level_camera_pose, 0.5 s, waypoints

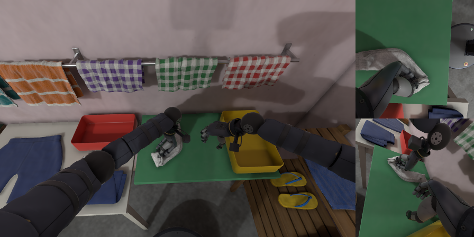R 148 612 370, 0 100 -1, -84 0 54, 47, tips 15 16 125, 21 78 125, 4 78 125, -12 78 122, -28 81 109. L -81 682 347, -62 62 -48, -49 -79 -37, 0, tips 16 -46 121, 17 -59 126, 4 -55 125, -12 -51 122, -28 -53 109. Base. Head 0 50. Camera 1534, 0 77 64, 100 0 0
R537653343500600499416500554047t500500500i500500500m500500500r500500500l500500500 L480671337438562452451421463000t500500500i500500500m500500500r500500500l500500500 B500500500 E500500

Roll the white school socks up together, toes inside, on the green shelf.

Rm500501500r500501500 L483671339438562452451421463000t503476486i502521491m500509496l500499500 E501500
